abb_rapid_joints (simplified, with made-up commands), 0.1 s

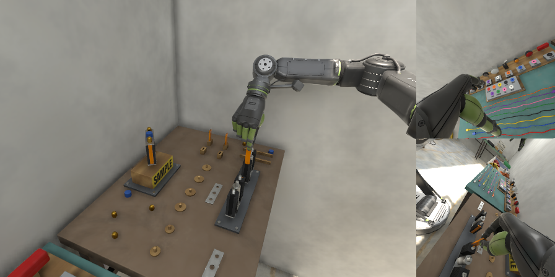R joints 86 94 -87 91 128 -79 -79, 351 -463 171, 0 3 -100, 31 95 3, 0, tips 15 41 124, 16 55 125, 7 45 63, -10 43 56, -22 42 51. L joints 86 54 -43 97 68 -104 31, 512 319 382, 0 0 -100, -100 0 0, 96, tips 15 12 123, 21 -106 124, 4 -106 125, -13 -107 122, -28 -104 102. Torso joints 435. Base. Camera 401 137 547, 11 -85 -52, -99 -14 3
T_ROB_R: MoveAbsJ [85.6,93.5,-87.5,90.7,128.0,-79.5,-78.6], v10, fine, tool0;
T_ROB_R: g_MoveTo 0.0;
T_ROB_R: Set_thumb [15.2,40.8,124.1];
T_ROB_R: Set_index [16.2,55.4,124.9];
T_ROB_R: Set_middle [6.7,44.7,63.2];
T_ROB_R: Set_ring [-9.9,43.0,56.1];
T_ROB_R: Set_little [-21.9,41.8,50.9];
T_ROB_L: MoveAbsJ [86.1,53.7,-43.0,97.0,68.2,-103.8,31.0], v10, fine, tool0;
T_ROB_L: g_MoveTo 96.0;
T_ROB_L: Set_thumb [15.0,12.0,123.1];
T_ROB_L: Set_index [21.1,-105.6,124.2];
T_ROB_L: Set_middle [4.0,-106.2,125.3];
T_ROB_L: Set_ring [-12.5,-106.9,121.5];
T_ROB_L: Set_little [-28.1,-104.4,102.2];
Set_torso [435.0];
Set_base [0.0,0.0,0.0];

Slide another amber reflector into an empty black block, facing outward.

T_ROB_R: MoveAbsJ [85.1,93.5,-87.9,90.7,128.1,-78.7,-79.2], v30, fine, tool0;
T_ROB_R: g_MoveTo 0.1;
T_ROB_R: Set_thumb [16.9,49.8,121.0];
T_ROB_R: Set_index [18.1,45.9,121.0];
T_ROB_R: Set_ring [-10.1,42.9,56.0];
T_ROB_R: Set_little [-21.5,41.8,50.8];
Set_base [0.0,0.1,0.0];
